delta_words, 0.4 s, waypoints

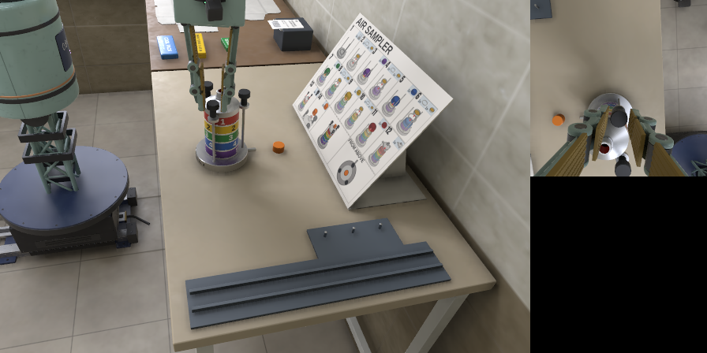R -77 440 730, 0 100 0, -100 0 -3, 32. Base. Camera 632, 4 66 75, 100 -7 0

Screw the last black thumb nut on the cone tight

R left 1 ccw 38 close 11 B500500500
